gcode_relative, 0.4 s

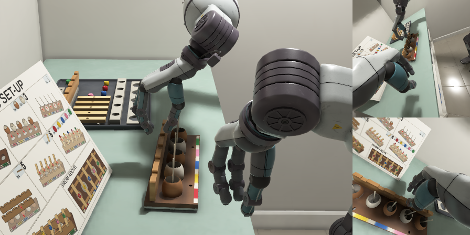R 676 -64 98, 6 4 -100, 95 -32 4, 22, tips 21 37 153, 34 79 155, 9 79 154. L 638 349 141, 0 -1 -100, -15 99 0, 20, tips 21 -38 153, 30 -78 155, 6 -78 154. Base. Camera 923 974 559, -25 -89 -38, -96 26 2

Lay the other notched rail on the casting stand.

T1 G91 G1 X23.0 Y-66.7 Z18.6 A-0.5 B0.4 C0.8 S22.0
T2 G91 G1 X0.0 Y0.0 Z0.0 A0.0 B0.0 C0.0 S20.2
